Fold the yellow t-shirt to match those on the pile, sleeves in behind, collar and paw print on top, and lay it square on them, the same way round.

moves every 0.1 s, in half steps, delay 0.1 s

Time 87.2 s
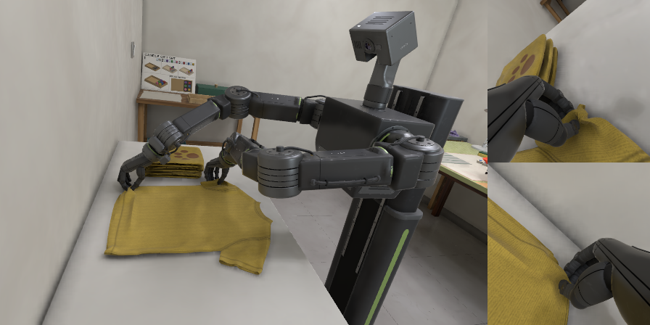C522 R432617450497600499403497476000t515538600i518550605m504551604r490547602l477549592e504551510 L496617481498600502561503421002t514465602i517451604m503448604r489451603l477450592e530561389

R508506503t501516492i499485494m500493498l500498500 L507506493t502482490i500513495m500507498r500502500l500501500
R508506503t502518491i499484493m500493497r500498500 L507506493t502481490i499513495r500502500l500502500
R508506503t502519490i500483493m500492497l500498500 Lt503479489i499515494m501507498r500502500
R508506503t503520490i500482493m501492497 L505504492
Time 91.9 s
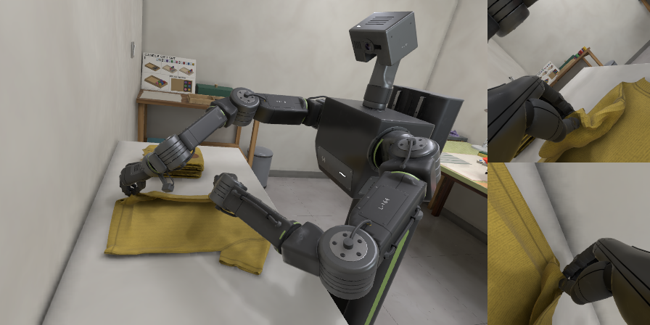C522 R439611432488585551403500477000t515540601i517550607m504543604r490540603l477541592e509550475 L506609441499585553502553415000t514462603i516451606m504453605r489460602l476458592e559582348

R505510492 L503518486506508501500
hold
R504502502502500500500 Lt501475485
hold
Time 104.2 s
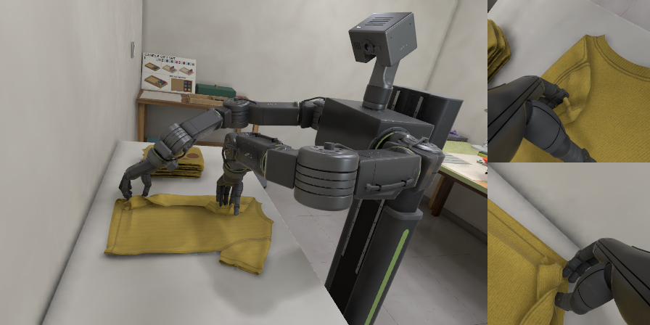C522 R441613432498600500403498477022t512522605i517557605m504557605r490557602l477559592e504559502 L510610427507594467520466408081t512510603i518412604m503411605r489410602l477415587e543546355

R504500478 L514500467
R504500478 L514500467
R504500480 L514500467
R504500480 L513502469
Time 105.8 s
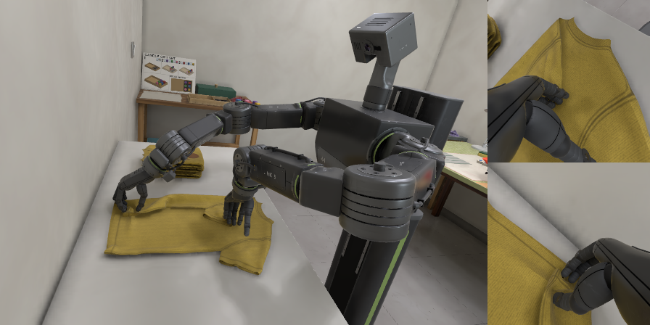C522 R442614418498600500403498477022t512522605i517557605m504557605r490557602l477559592e505560489 L517611407507594467519466408081t512510603i518412604m503411605r489410602l477415587e557546340

R504484498 L503486494
R504478498 L502482496
R502474500 L502476496
R502468500 L502474498
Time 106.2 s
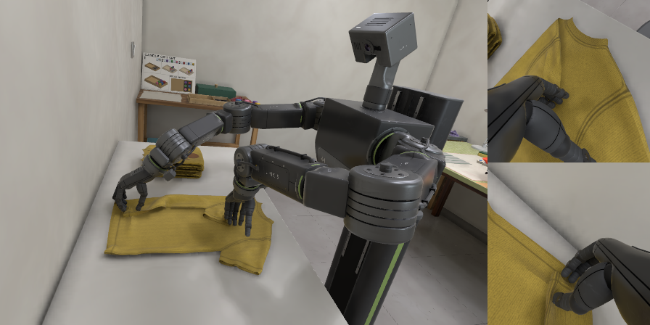C522 R443612418498600500403498477022t512522605i517557605m504557605r490557602l477559592e505559489 L517609406507594467520466408081t512510603i518412604m503411605r489410602l477415587e558546339

R502466502 L502472498
R502464502 L502470498
R502466502 L502470500
R502474502 L502476500
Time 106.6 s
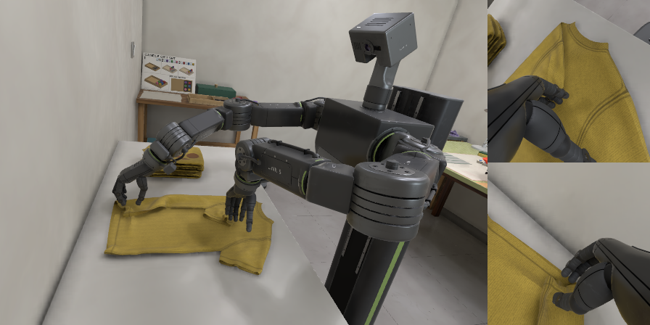C522 R443607418498600500403498477022t512522605i517557605m504557605r490557602l477559592e505556489 L517605406507594467519466408081t512510603i518412604m503411605r489410602l477415587e559544339

hold
hold
hold
hold
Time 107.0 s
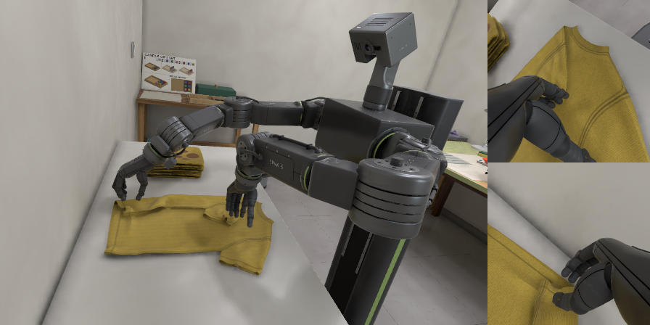C522 R442605418498600500403498477022t512522605i517557605m504557605r490557602l477559592e505555489 L517603406507594467520466408081t512510603i518412604m503411605r489410602l477415587e559543339

hold
R504498500
L502500502
L502500504
R502498502
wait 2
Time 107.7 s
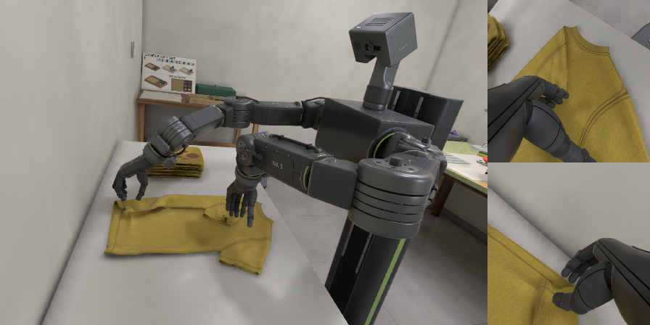C522 R443605418498600500403498477022t512522605i517557605m504557605r490557602l477559592e505555489 L517603406507594467520466408081t512510603i518412604m503411605r489410602l477415587e559543339

hold
R507500495506500503500 L501494494502496500500
R509502489510500503500 L499492486504490500500
R512504481514500505500 L498488480506484501500
R512504479515500506500 L499488476506480501500
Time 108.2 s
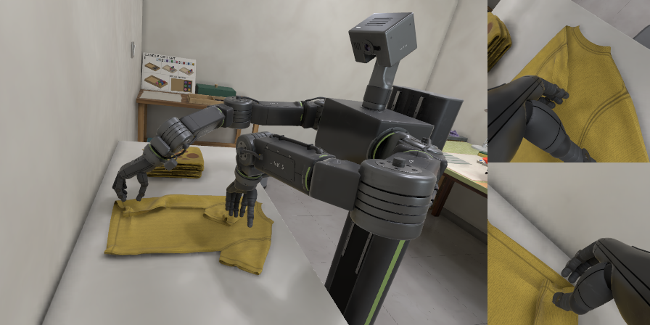C522 R443605416497600503403498476022t512522605i517557605m504557605r490557602l477559592e505555487 L517602404508595468523467408081t512510603i518412604m503411605r489410602l477415587e561543338

R512506479515500506500 L497488476506480503500
R514508479516500504500 L495488473506478503500
R514510481514500503500 L493488473508478503500e528494483
R512510481512500503500 L493488471508478503500e530498481
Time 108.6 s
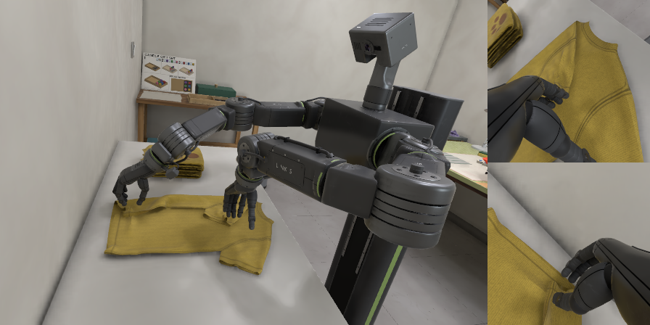C522 R445607413495599512403498476022t512522605i517557605m504557605r490557602l477559592e507555480 L516600400511596473534471410081t512510603i518412604m503411605r489410602l477415587e565543335

R510510485510500503500 L491488469508476505500e530496483
R509512487 L491488469508476505500
R507514491 L489488469508476505500
R507516491502500500500 L487488466508476505500
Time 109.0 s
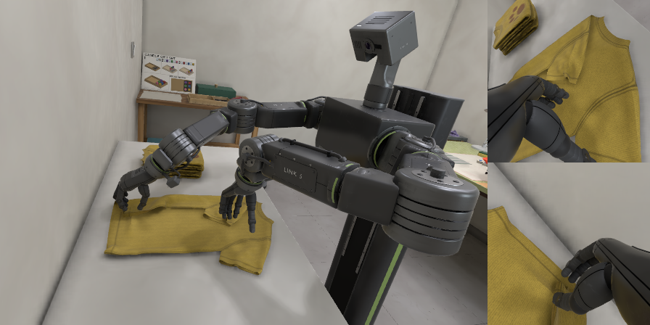C522 R446609411494599516403497476022t512522605i517557605m504557605r490557602l477559592e508555476 L514599395512597479545476414081t512510603i518412604m503411605r489410602l477415587e570543332

R505520492 L483490466508474505500
R507524493 L480490464508474505500
R505526494 L478490461508474505500
R504524496 L478490461508472505500
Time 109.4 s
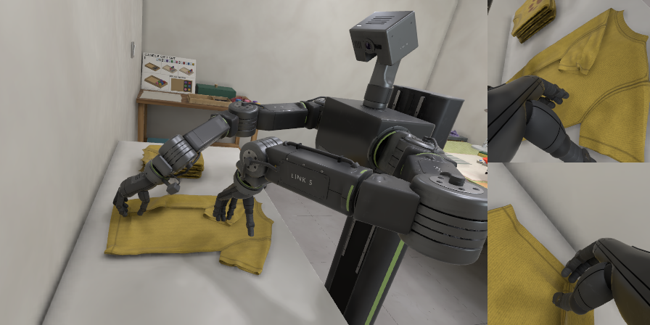C522 R447612409494598516403498476022t512522605i517557605m504557605r490557602l477559592e510557473 L511597390512598484557480420081t512510603i518412604m503411605r489410602l477415587e575544330

R504522498 L478492461505472507500
R504516498 L476492463505472507500
R504512500 L476492463505472507500
R501506506 L476492465505472507500
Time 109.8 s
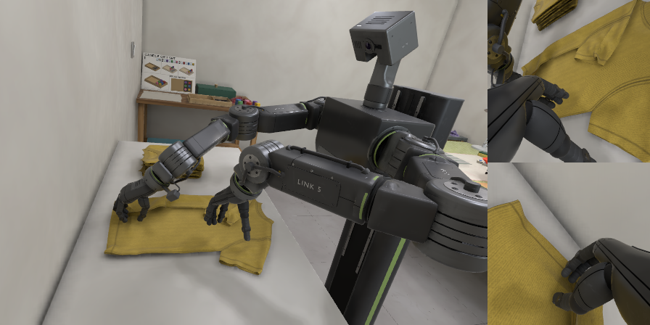C522 R447615408494598516403498476022t512522605i517557605m504557605r490557602l477559592e510559472 L508596384511599489569485429081t512510603i518412604m503411605r489410602l477415587e578544328

R499504512 L478492465505472507500
R498502518 L477492467505474507500
R498500522 L479492468505474507500
R497500526 L479494470505474509500t500499500i500501500m500501500r500501500l499498499
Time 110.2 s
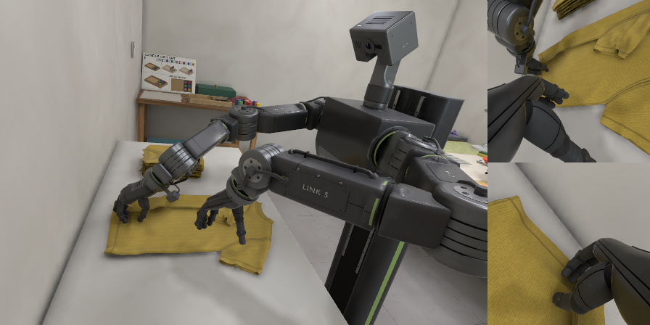C522 R446616410494598516403498476022t512522605i517557605m504557605r490557602l477559592e510559474 L504595378509599494579489439081t512510603i518412604m503411605r489410602l477415587e581545327

R497498528 L479494472503474508500
R497498528 L481496472503474508500t500495501i500502501m500502500r500502500l500501501
R495498530 L483496474503474508500i500501500m500501500r500505500
R495498530 L483498474503474508500t500489502i500501500m500502500r500506500l500503502
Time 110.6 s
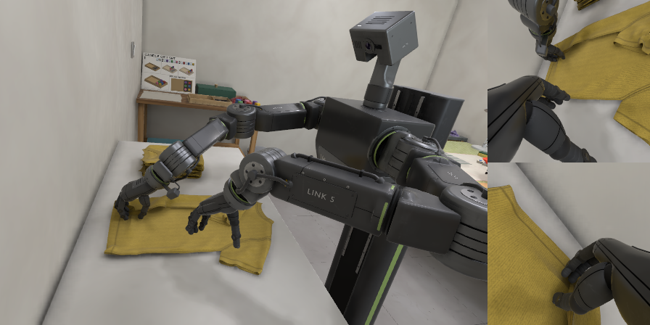C522 R446616414493598516403498476022t512522605i517557605m504557605r490557602l477559592e508559478 L500595374505600497587494451081t512507604i518415606m503412605r489413603l477415588e583545326

R495498530 L484498476503474508500t500496501i500499500m500502500r500501500l500501500
R497498530 L484498478503476508500t500495500i500504500m500507500r500504500l500503502
R495498530 L484498480503476506500t500497500i500507500m500512500r500504500l500505502
R495498530e495506526 L484498482502478504500i500511500m500512500r500508500l500505502
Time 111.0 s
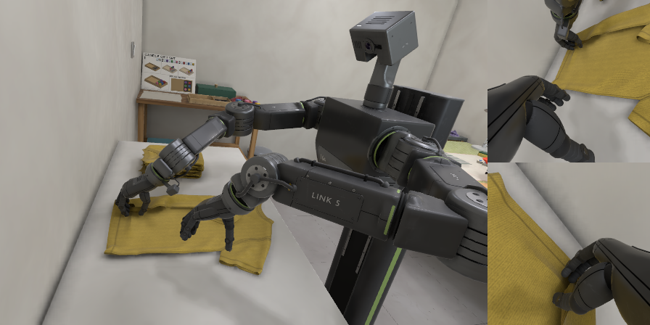C522 R445616418493598516403498476022t512522605i517557605m504557605r490557602l477559592e507558483 L498595370502600500593498462068t512500605i518420606m503419605r489418602l477420590e584546326

R495498530 L484498484502478504500t500497500m500505500r500504500l500502501e496494502
R493498529 L483498488500478502500t500497500i500503500m500505500r500504500l500505501
R493498527 L483498490500478502500t500497500i500503500m500504500r500504500l500505501
R493498525 L483498492498480500500t500497500i500503500
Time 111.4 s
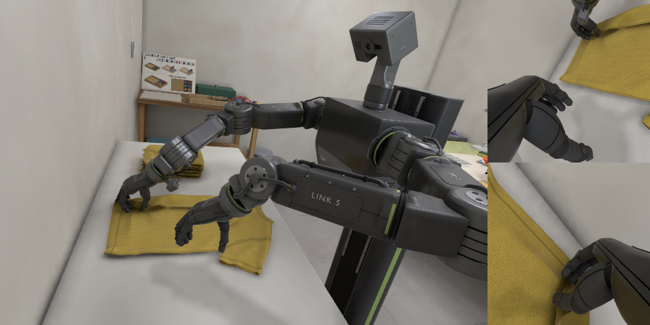C522 R443616422494598516403498476022t513522605i517557605m504557605r490557602l477559592e506559487 L495595368500600500596500474057t512497605i518427606m503428605r489424602l477426592e583545326

R496498518 L486498495500486500500t500497500r500504500
Lt500497500r500504500
L498498500t500499500i500499500
R502498504 Lt500492500i500504500m500503500r500501500
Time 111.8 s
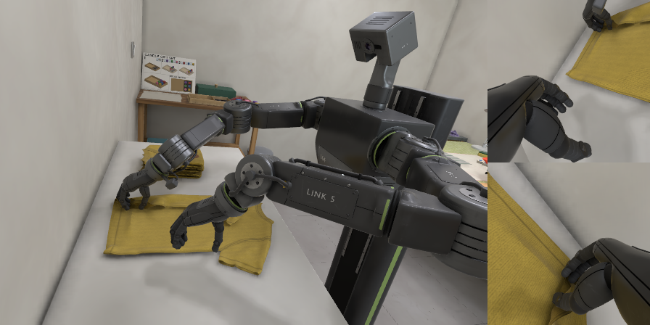C522 R443616424494598516403498476022t513522605i517557605m504557605r490557602l477559592e505559488 L493595367500600501598500480052t513494605i518429606m503429605r489429602l477427592e582545327

Lt500499500i500500499m500501500
Lt500495500i500502500m500502500
Lt500502500i500498500m500499500
Li500499500
R502498504
Lm500499500
hold
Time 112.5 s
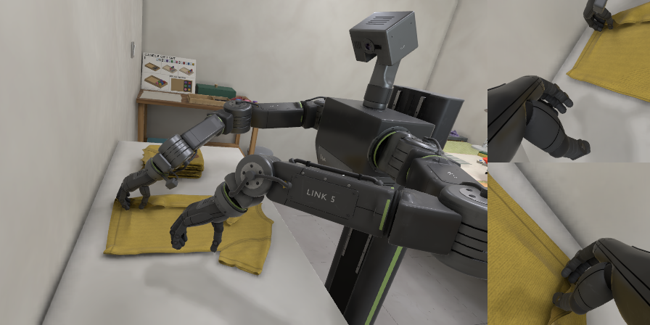C522 R442616424494598516403498476022t513522605i517557605m504557605r490557602l477559592e505559488 L493595367500600501598500480049t512492605i518430605m503430605r489429602l477427592e582545327

hold
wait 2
R508498481
R512496461
R517490454498500500500
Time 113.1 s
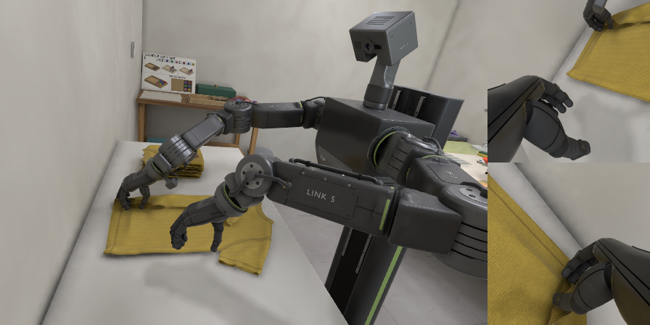C522 R443616422494598516403498476022t513522605i517557605m504557605r490557602l477559592e506559486 L493595367500600501598500480050t512492605i518430605m503430605r489429602l477427592e582545327

R520480460
R521458474492500497500
R522440486488500495500
R524428497485500492500
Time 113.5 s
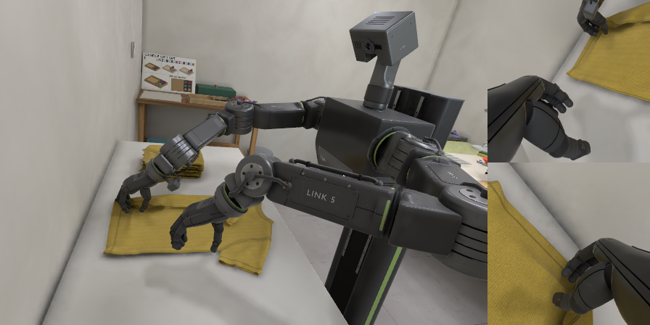C522 R446611417495599514403498476022t513522605i517557605m504557605r490557602l477559592e506557484 L493595366500600501598500480050t512492605i518430605m503430605r489429602l477427592e582545327

R528426505485500492500
R535430514486498495500
R540436524488496495500
R548442539490492497500e490452571 Le496498502
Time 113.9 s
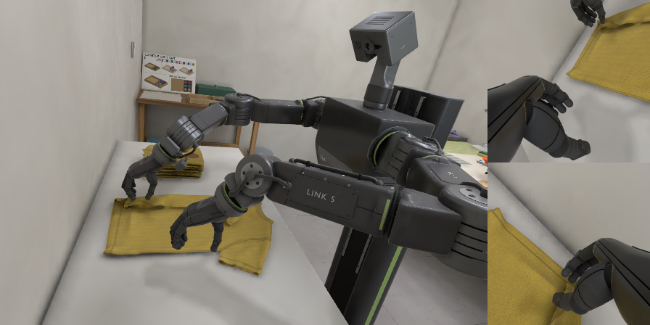C522 R450601417498600506403499476022t513522605i517557605m504557605r490557602l477559592e504551491 L493595367500600501598500480050t512492605i518430605m503430605r489429602l477427592e582545327

R553448550492490497500e495440584
R560452561492488497500e498440590
R563456567494488495500
R565460571494486495500 L502498502
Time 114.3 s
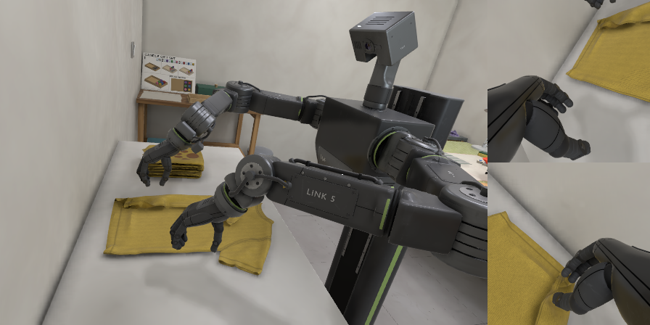C522 R459593425498600502405499470022t513522605i517557605m504557605r490557602l477559592e504543505 L493595367500600501598500480050t512492605i518430605m503430605r489429602l477427592e582544327

R565462571496486496500
R563466567496486498500e517468586
R564468563498488498500e520464577
R562472561500488498500e523464571
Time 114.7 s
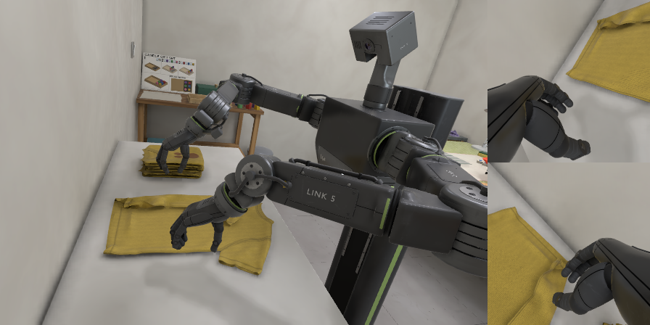C522 R468587435499600499407499464022t513522605i517557605m504557605r490557602l477559592e506538519 L493595367500600501598500480050t512492605i518430605m503430605r489429602l477427592e582544327

R562476559500488498500
R560478557500488498500
R559480554500490498500
R555482552500490498500
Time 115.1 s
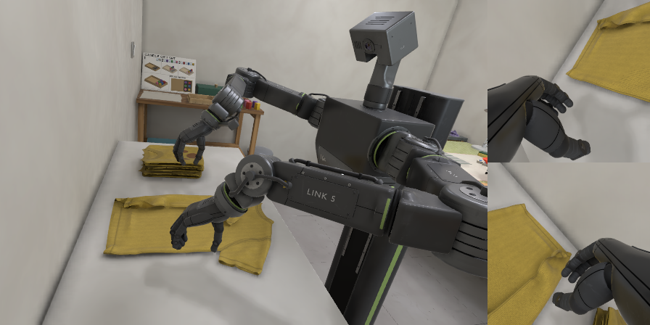C522 R477584443499600499409499458022t513522605i517557605m504557605r490557602l477559592e510535529 L493595367500600501598500480050t512492605i518430605m503430605r489429602l477427592e582544327

R555484550502490500500
R553486548502490500500
R548488545502492500500
R535492534500494498500
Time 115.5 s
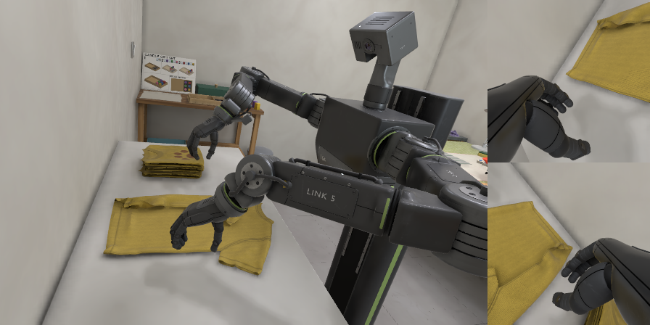C522 R485582451499600500411499454022t513522605i517557605m504557605r490557602l477559592e514534538 L493595367500600501598500480050t512492605i518430605m503430605r489429602l477427592e582544327

hold
hold
hold
hold
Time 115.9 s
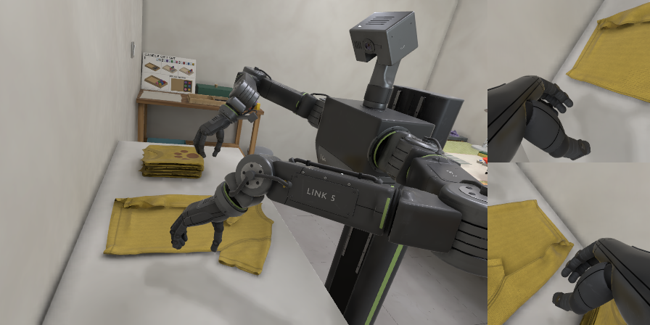C522 R487581453500600500412500452022t513522605i517557605m504557605r490557602l477559592e515534541 L493595367500600501598500480050t512492605i518430605m503430605r489429602l477427592e582544327

hold
R506500499498500498500
R515502492493502491500
R530504483486506480500e498498496
R547506473476510465500e500494498
R566504461467518450500e500492498
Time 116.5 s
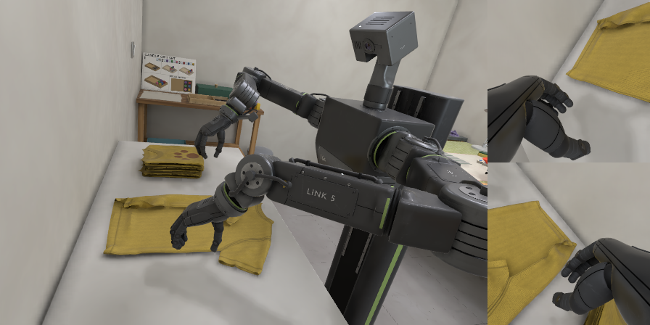C522 R490582451506600496412503454022t513522605i517557605m504557605r490557602l477559592e515534540 L493595367500600501598500480050t512492605i518430605m503430605r489429602l477427592e582544327

R584498449459524433500e500492500
R599488440453532417500e499494494
R608470431446542400500e500492498
R612450425444554383500e500494498
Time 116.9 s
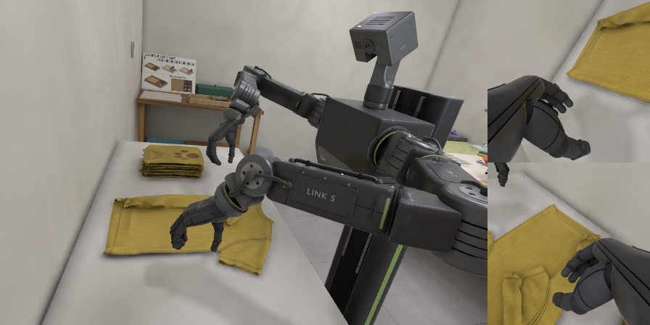C522 R504581443537589472411525462022t513522605i517557605m504557605r490557602l477559592e515533540 L493595367500600501598500480050t512492605i518430605m503430605r489429602l477427592e582544327

R607426421444566367500e500494498
R593404419447576352500e498496496
R569386421451584336500e499494494
R536376427458592323500e499496494
